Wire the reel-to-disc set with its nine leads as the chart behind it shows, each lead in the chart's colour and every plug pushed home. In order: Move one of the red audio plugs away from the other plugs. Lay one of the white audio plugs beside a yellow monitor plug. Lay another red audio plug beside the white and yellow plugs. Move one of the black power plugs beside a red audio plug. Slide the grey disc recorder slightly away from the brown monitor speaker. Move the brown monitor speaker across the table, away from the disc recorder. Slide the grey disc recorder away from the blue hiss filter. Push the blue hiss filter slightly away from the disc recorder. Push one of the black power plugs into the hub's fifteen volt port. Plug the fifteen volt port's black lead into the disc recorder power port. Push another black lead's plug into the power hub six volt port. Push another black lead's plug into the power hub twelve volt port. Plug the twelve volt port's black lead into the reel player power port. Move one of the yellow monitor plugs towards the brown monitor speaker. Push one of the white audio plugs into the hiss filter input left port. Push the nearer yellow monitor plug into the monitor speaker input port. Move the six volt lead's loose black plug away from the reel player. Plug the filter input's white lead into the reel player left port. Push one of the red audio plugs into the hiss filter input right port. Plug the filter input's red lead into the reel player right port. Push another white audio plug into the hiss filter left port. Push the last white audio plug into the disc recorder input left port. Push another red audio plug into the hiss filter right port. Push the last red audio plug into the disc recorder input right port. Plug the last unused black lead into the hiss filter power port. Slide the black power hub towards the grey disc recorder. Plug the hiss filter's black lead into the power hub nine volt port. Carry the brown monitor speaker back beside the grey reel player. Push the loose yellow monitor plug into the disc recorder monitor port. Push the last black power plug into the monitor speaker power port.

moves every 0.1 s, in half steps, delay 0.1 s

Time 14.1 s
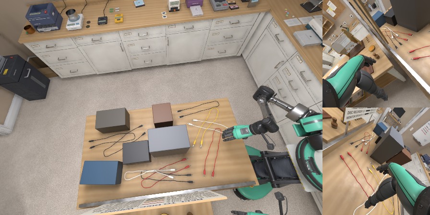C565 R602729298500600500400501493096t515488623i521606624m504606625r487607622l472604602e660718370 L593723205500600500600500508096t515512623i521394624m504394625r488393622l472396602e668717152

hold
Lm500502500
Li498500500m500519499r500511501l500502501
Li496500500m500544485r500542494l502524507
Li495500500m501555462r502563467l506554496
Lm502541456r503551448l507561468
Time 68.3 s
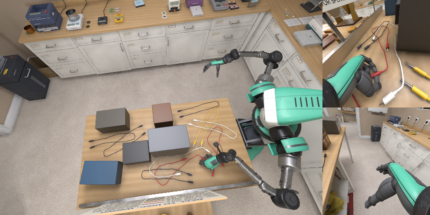C565 R593753442478588457411500546096t515488623i521606624m504606625r487607622l472604602e709729457 L561780273475593528573499569004t518467606i520442608m507454562r490456556l478458551e656738219

Lt500506501i499492500m500501502r500501501l500501501
Lt499509501i498489500m500502506r500503503
Lt499509502i498488501m500502507r501504505l500501504
Lt499507500i497492500m500501507r500502506l501501504
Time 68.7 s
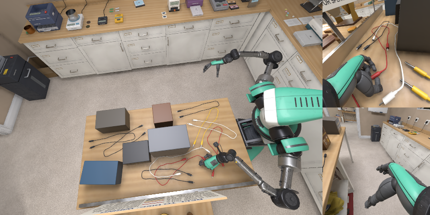C565 R593753442478588457411500546096t515488623i521606624m504606625r487607622l472604602e709729457 L561780273475593528573499569014t517474606i518434607m507456566r490459558l478459552e656738219

Lm500500506l501501506
Lt499499500i499501500m500500505r500499505l501501505
Lt500490498i501509498m500500501r500499502l501500502
Lt501483495i502515495m500500497r500499498l500500498
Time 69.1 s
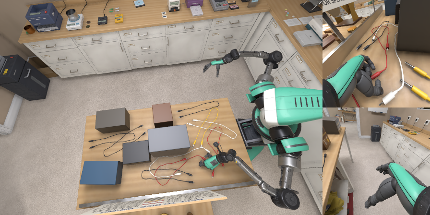C565 R593753442478588457411500546096t515488623i521606624m504606625r487607622l472604602e709729457 L561780273475593528573499569019t517477606i517430607m507457574r490460564l479461558e656738219

Lt502481493i503516493r500500497l501500497
L500492500t502488496i502510496m500500497r500500497l500500498
L499480498500498500500t499509502i498491505m500500503r500500502l500501503
L493470488500492500500t500512503i498489505m500500503r500500502l500501503
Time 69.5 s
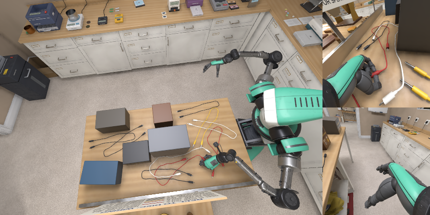C565 R593753442478588457411500546096t515488623i521606624m504606625r487607622l472604602e709729457 L561779273475593528572498569001t518465603i519441604m507457570r490459561l479461556e656738219

L483466477500486500500t499513504i497487505
L472474460500476500500t500504502i499496501m500500502r500500502l500500501
L462482449501466502500t500499500i500501499e481486512
L456486440501462502500i501503499r500500502
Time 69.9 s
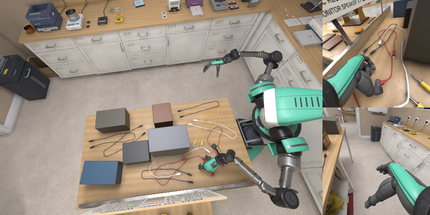C565 R593753442478588457411500546096t515488623i521606624m504606625r487607622l472604602e709729457 L556773266472592525563498578018t517476607i517429609m507457574r490459565l479461559e654737221

L456486440501460502500t500498500
L458488440501460502500i500501500
L456490440499462503500
L457494447499466503500
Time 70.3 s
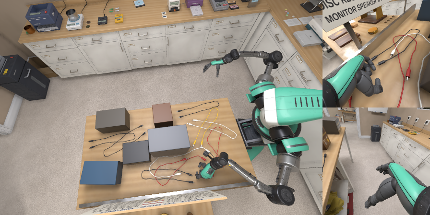C565 R593753442478588457411500546096t515488623i521606624m504606625r487607622l472604602e709729457 L547771253464592517538498592014t517474607i517432608m507457574r490459566l478461559e649735224

L461502456499470503500
L470508472501480502500
L481512486501490502500
L492508497
